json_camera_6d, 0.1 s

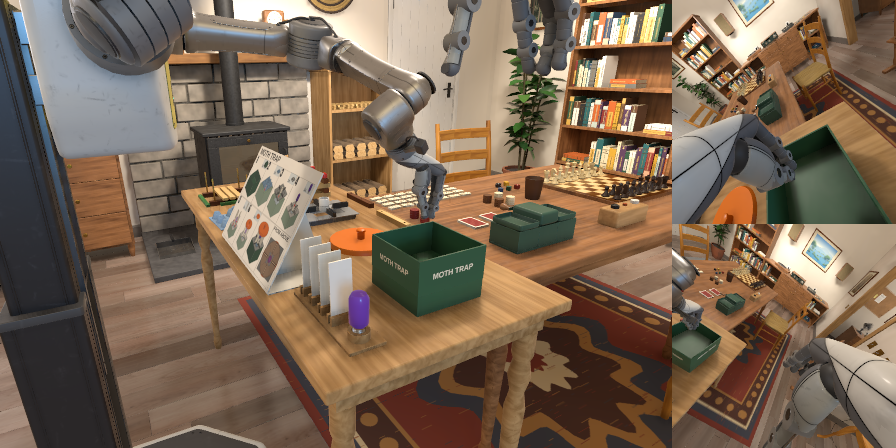R 162 -167 446, 2 94 34, 90 -16 40, 104, tips 9 -10 133, 25 112 135, 7 113 135, -11 113 131. L 194 -27 933, 2 94 34, -79 23 -56, 0, tips 18 -45 135, 26 -56 136, 7 -54 135, -11 -44 67. Base. Camera 487, -2 -94 -34
{"right": {"position": [0.162, -0.167, 0.446], "rotation": [-0.433, -0.302, 0.849, 0.901, -0.162, 0.401], "gripper": 0.104, "thumb": [0.009, -0.010, 0.133], "index": [0.025, 0.112, 0.135], "middle": [0.007, 0.113, 0.135], "ring": [-0.011, 0.113, 0.131]}, "left": {"position": [0.194, -0.027, 0.933], "rotation": [0.608, 0.260, -0.750, -0.794, 0.226, -0.565], "gripper": 0.000, "thumb": [0.018, -0.045, 0.135], "index": [0.026, -0.056, 0.136], "middle": [0.007, -0.054, 0.135], "ring": [-0.011, -0.044, 0.067]}, "base": [0.000, 0.000, 0.000]}

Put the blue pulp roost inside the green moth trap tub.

{"right": {"position": [0.162, -0.167, 0.446], "rotation": [-0.433, -0.303, 0.849, 0.901, -0.162, 0.401], "gripper": 0.104, "thumb": [0.009, -0.010, 0.133], "index": [0.025, 0.112, 0.135], "middle": [0.007, 0.113, 0.135], "ring": [-0.011, 0.113, 0.131]}, "left": {"position": [0.189, -0.033, 0.942], "rotation": [0.608, 0.261, -0.750, -0.794, 0.226, -0.565], "gripper": 0.000, "thumb": [0.018, -0.049, 0.133], "index": [0.025, -0.053, 0.135], "middle": [0.007, -0.053, 0.135], "ring": [-0.011, -0.044, 0.067]}, "base": [0.000, 0.000, 0.000]}
